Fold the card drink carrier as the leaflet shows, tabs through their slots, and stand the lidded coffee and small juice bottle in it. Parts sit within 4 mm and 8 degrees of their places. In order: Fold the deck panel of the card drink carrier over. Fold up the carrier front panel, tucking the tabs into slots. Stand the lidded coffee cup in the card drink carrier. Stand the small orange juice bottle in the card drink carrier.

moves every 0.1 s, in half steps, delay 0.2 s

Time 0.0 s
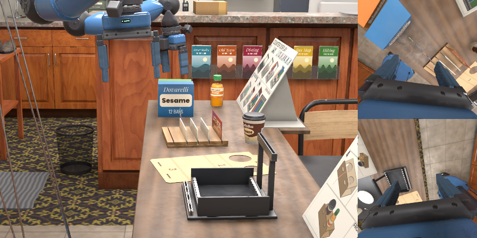C514 R477554550508599492400508497094e420520610 L499588762510599499560493420094e414545766

hold
B501498500
B504494499
B509488498
L502500496 B513482497
B517477497
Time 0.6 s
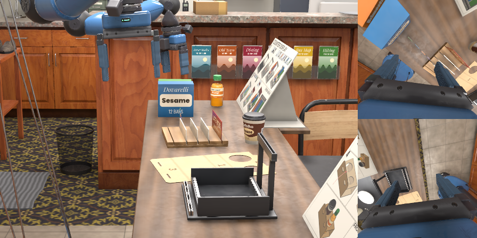C514 R477554549508599492400508497094e421520609 L500588760511599498560492420094e415545765

B521472496
B525467496
B527464495
B529461494
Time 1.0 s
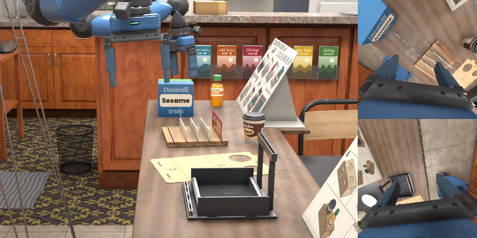C514 R483554535508599492400508498094e426520598 L508588747510599498559493420094e422545754

B530458494
B532456494
B533455494
B533456494
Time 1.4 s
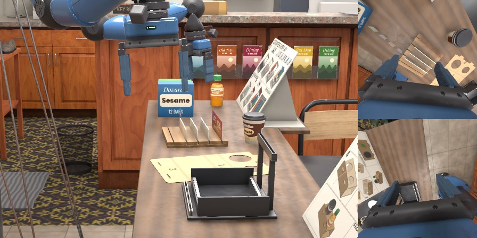C514 R492554514508599492400508500094e436520579 L520588726510599498558493419094e434545735

R500500500 B532456494
B531458494
B529460494
B527463494
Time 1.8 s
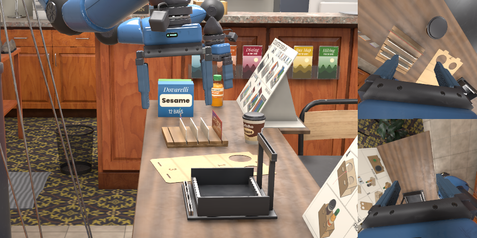C514 R501555490507599492400508502094e446520556 L534588701510599498556493417094e448545713

B524467495
B521471496
B517476497
B514481498
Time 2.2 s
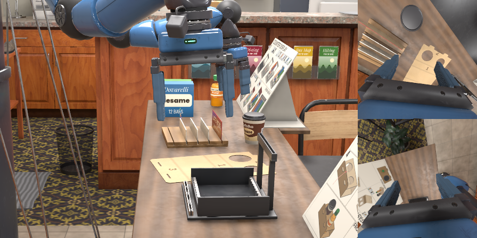C514 R508555472507599492400508504094e454520537 L544588682510599498555493417094e459545694

B510487498
B505493499
hold
hold
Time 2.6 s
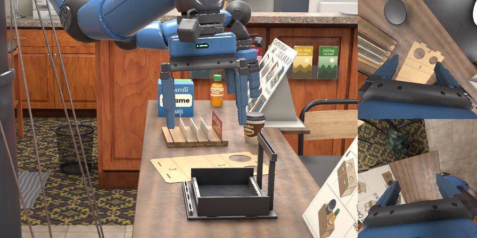C514 R511555462507599492400508504094e459520527 L549588672510599498554493416094e464545684

hold
hold
hold
hold
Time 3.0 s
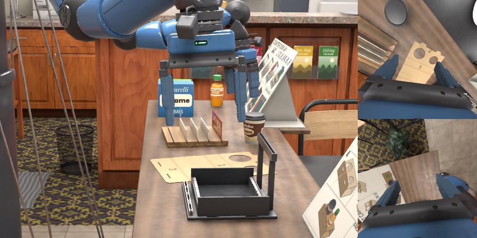C514 R511554463507599492400508504094e459520527 L548588673510599498554493416094e464545683

hold
hold
hold
R502502514502510498460 L500502500498490500460
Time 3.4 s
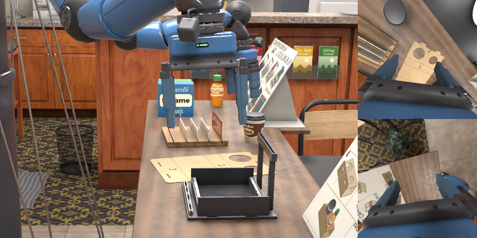C514 R511555463507599492400508504094e459520527 L549588672510599498554493416094e464545683

R509512527503520494460 L503506494494478499460
R518526552505538489460 L508512487488460499460
R525536574508554485500 L512516484484442500460
R527540589514562482460 L512516484482434502460
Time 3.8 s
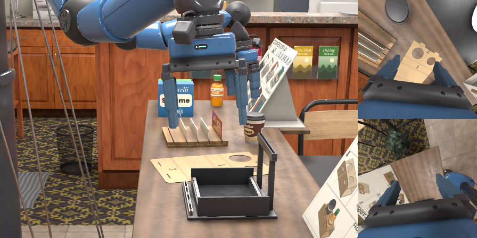C514 R513556467510599492402511516086e458522529 L549589672511599496564490424080e464545683

R526538596518566484460 L512516484480430502460
R524538598520566483460 L510516483478430505460
R524538600522564483460 L508518483479430507470
R522538600524562485460 L508516485479430507500
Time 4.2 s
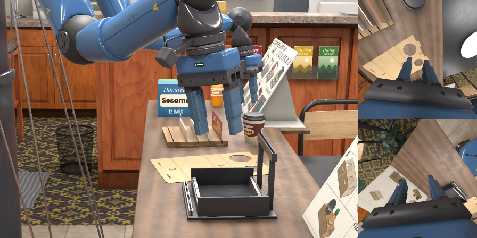C514 R518565487519598496423518561052e454533541 L552593668513598488593483467023e465545684

R520538602527562487470 L508514485479432509500
R519536605531562488500 L508514485479432511500
R519534605533562488500 L508514487477432511500
R517534605535560490500 L507514487475432513500
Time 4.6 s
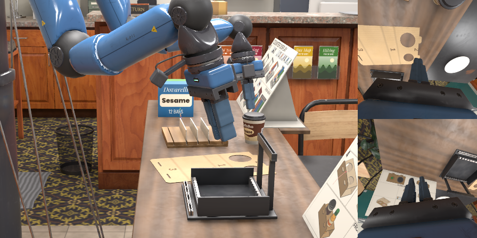C514 R523574510530595502462510592014e447542554 L554597664516597480597488521000e465545684

R513532607537558491500 L507514487476432515500
R511532607540556495500 L508514487478432515500
R509532608540556497500 L507514487476434517500
R509530608542554499500 L507514487474434517500
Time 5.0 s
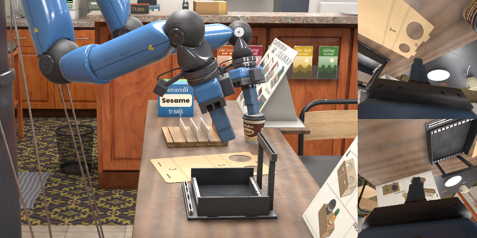C514 R526581534539591512506484599000e439548566 L556600661519594472573506568000e465545685

R505530608544552499500 L509512489474434519500
R503530606547552502500 L507512489474436521500
R499530607549552504500 L509512489474436521500
R497528607549550506500 L508514487474436521500
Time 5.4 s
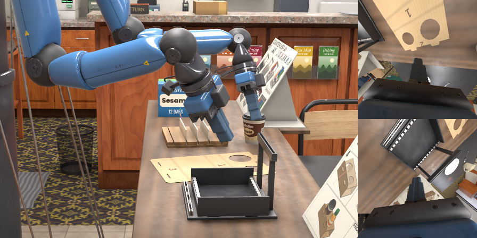C514 R527588558546586523544455578000e429551574 L558603659522591464529529591000e465545685

R493530608552548510500 L508512487472436521500
R491532606552546514500 L509512489473436523500
R487532606552544516500 L509514489473438525500
R482532605553544518500 L510514487471438526500
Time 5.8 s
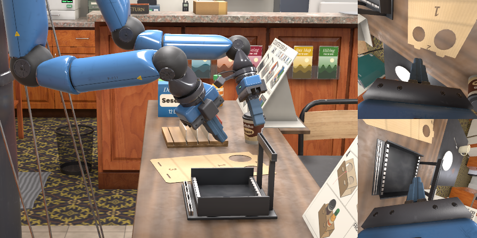C514 R526595581551578535570438535000e419552580 L560607656527587458478548585000e465545685

R478534601551544520500 L511514489471438526500
R474534600551542522500 L511512489471440526500
R470536600551540524500 L510512487469440528500
R465538597551538526500 L510516487469440528500
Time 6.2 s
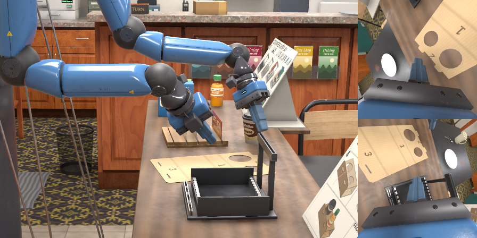C514 R522602604554570546583446485000e411552581 L562610653531582453434555552000e465545685

R461538593550536528500 L513516488471440528500
R460538585546532527500 L511516489471446526500
R463534575539528525500 L509514489475452523500
R471526556529520521500 L507510491482464518500
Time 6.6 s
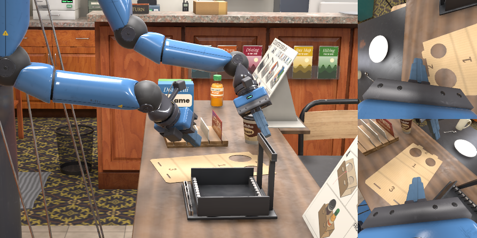C514 R515609623555563554582472450000e406552579 L564613651536579450412546509000e466545685

R480516535518512512500 L505506495487478512500
R488508518509506507500 L502504498493488507500
R495504509504502503500 L500502500496494502500
hold
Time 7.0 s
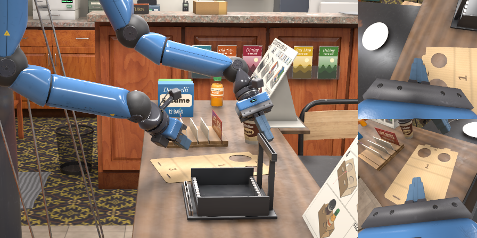C514 R508615636555559559574499433000e405552577 L566616649539576448408531476000e468544685

hold
hold
R523516505 L502516500502500500500
R544536511 L504536500
R535546508 L506548499
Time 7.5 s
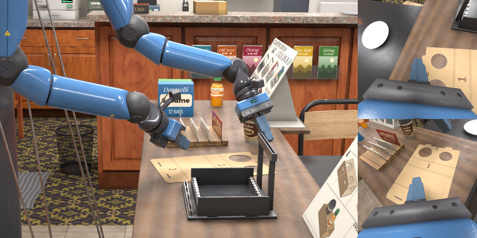C514 R507616637554559560574500433000e405552577 L566616649540576448408531474000e468544685

R512550503 L506552501
R500542500 L502542502
R498532498 L496532500
R496526498 L494522501
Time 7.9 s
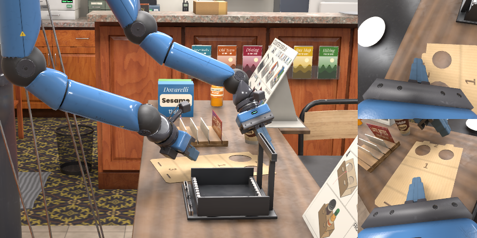C514 R514625639554559560574500433000e415552581 L567626649540576449408531475000e475541684

R498520498 L492516499
R496516498498500500500 L492508499
L492504497
L489504495
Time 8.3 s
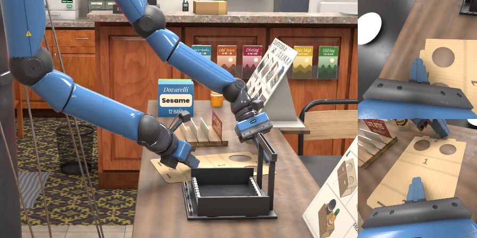C514 R514630639555558560574500433000e419552582 L566631649540576449408531475000e480537684

L487502495
L490494497
R494516499 L490484497
L489468495
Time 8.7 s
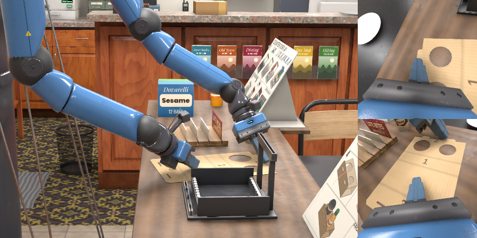C514 R514630638556558560574499432000e418552582 L565631649541576449409532474000e476540684

L485454494
L479442494
L471436491
L464442488
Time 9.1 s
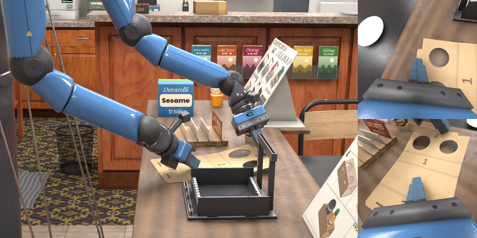C514 R514630639556557560574499432000e418552582 L564624648541576449409532475000e468544684

L462450488
L460462487
L466474488
L498492496
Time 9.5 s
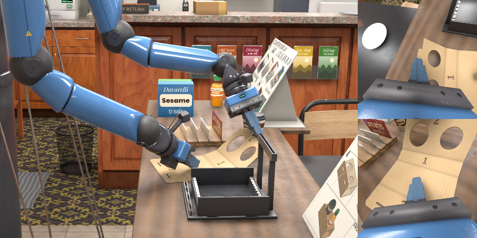C514 R514630638556557560574499432000e418552582 L557610647541576450409532475000e456549685

L531510506
L554532512
L560554515
L552566514
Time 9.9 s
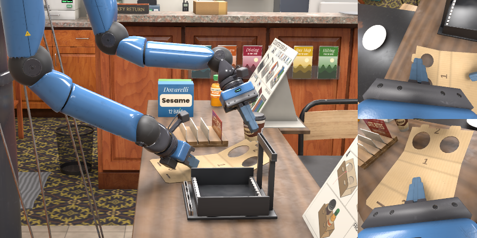C514 R514630638556557560574499432000e418552582 L556608646540576449409531475000e455549685

L540568511
L523560509
L511548505
L504532502
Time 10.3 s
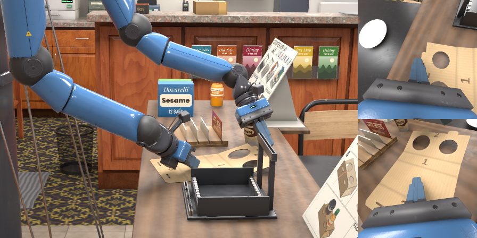C514 R514630638556557560574499432000e418552582 L567622649540576448408531475000e472542684

L502518502
hold
hold
L502502500
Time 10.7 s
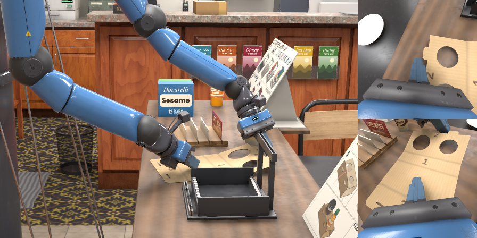C514 R514630638556557560574499432000e418552582 L568629650540576449408531475000e481537684

hold
hold
hold
hold
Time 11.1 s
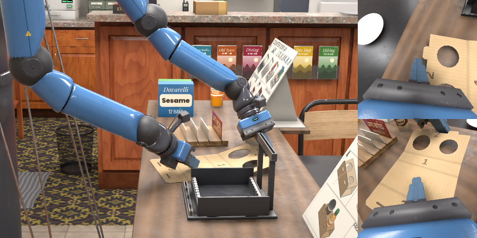C514 R514630638556557560574499432000e418552582 L568629650540576449408531475000e481536684

hold
L504502500
hold
L504502498
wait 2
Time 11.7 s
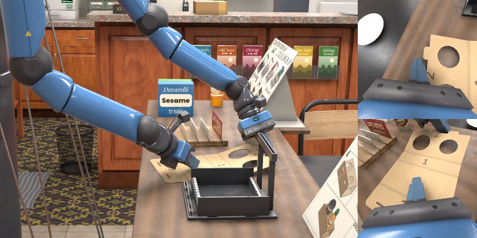C514 R514630638556557560574499432000e418552582 L568629650540576449408531475000e482536684

R494514499 L496504498500500502500
L490508497498500504500
L491508495
R496514500 L494500497
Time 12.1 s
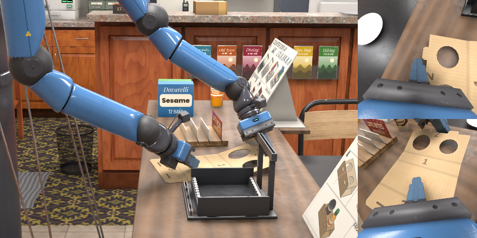C514 R514630638556558560574499432000e418552582 L568630649539576449408530475000e482536684

L489480495500502502500
L481464494499502506500
L475454493499500506500
L467450492497500508500
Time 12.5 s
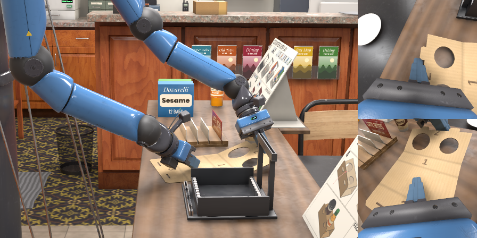C514 R514630639556558560574499432000e418552582 L566627648538577448407529475000e478539684

L461448491497500508500
L456452489
L454454487500500498500
L454458485502500486500
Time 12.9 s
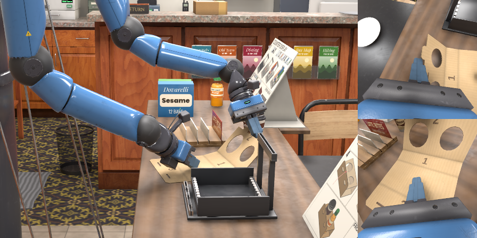C514 R514630639556558560574499432000e418552582 L558615647534578447406524475000e464546684

L454462485507500473500
L458470487508500469500
L464478488508500467500
L473484491506502469500
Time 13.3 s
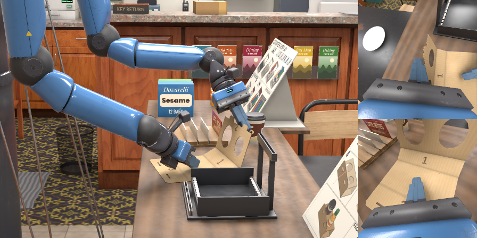C514 R514630639556558560574499432000e418552582 L548606644545575451410537476000e447551685

L479490494505502477500
L490496497503500488500
hold
hold
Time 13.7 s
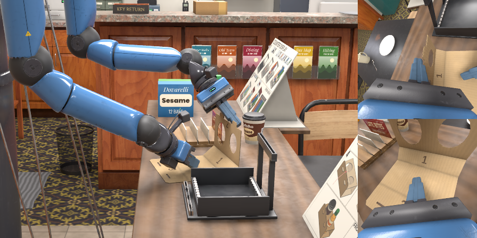C514 R514630639556558560574499432000e418552582 L542603642558567454419555479000e432552687

L496500498501498492510
L492498497502498486524
L490498497499496490500
L494500499494494503540
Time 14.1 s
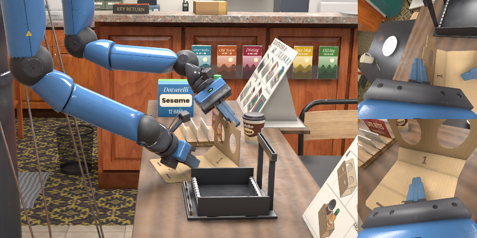C514 R514630639556558560574499432000e418552582 L542603642562564455423559478000e430552688

L498506502487490524540
L504512503479486543540
L505524505473482562534
L505532509471478574535
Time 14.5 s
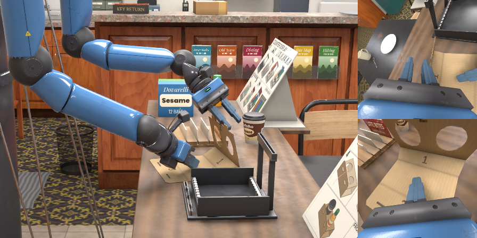C514 R514630639556558560574499432000e418552582 L540603642559567454419550470031e428552688

L503538512473474578500
L502542514475472580518
L498546514477470579500
L496548515483468577500
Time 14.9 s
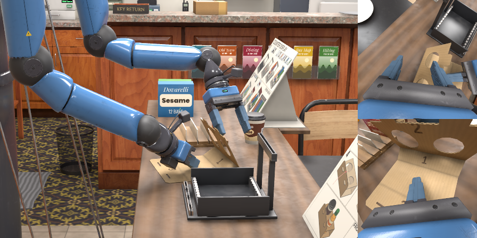C514 R514630639556558560574499432000e418552582 L541610644527579445414493449080e444551686

L492544513488472570500
L487536510491476561500
L487530506494478553500
L489524505499480544500
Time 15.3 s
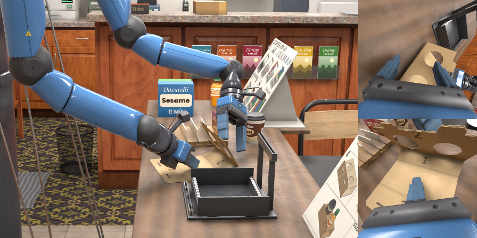C514 R514630639556558560574499432000e418552582 L539620647495577436446444437086e466545686

L486516502501488528500
L484506498501496512500
L483496496
L483490496502500498500
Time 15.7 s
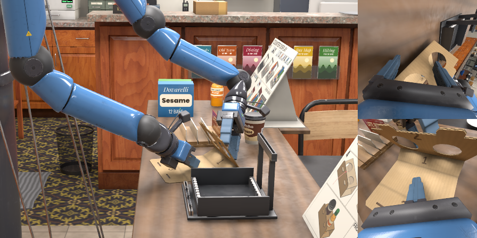C514 R514630639556558560574499432000e418552582 L536624648483572433472431433086e479538687

L483486496502500496500
L483484496502500496500
L481482494502500496500
L479484492500500496500
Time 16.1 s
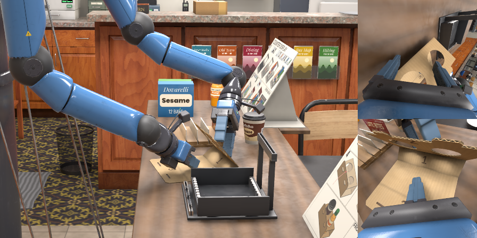C514 R514630639556558560574499432000e418552582 L532621647484573434471432432085e471542687

L477488493
L475492493
L477496493
L481500494
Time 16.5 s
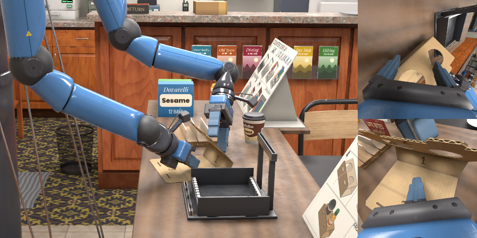C514 R514630639556558560574499432000e418552582 L528617646486574434470433432086e462547687

L487502495
hold
hold
L500504498
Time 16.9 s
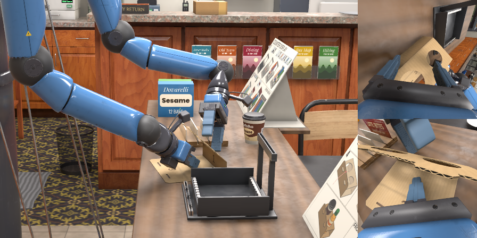C514 R514630639556558560574499432000e418552582 L524617645486574434469433432086e457548686

hold
L500502498500500500500
hold
hold
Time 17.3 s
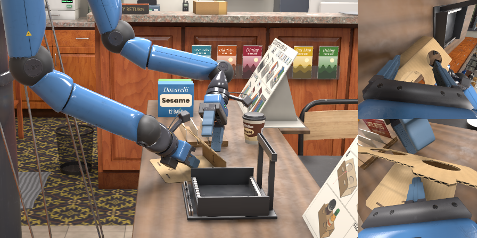C514 R514630639556558560574499432000e418552582 L524617645486574434469433432086e457548686

L506508501500500500500
L512514503500500498500
L514516500501504492500
R494512499 L514514500501506488500
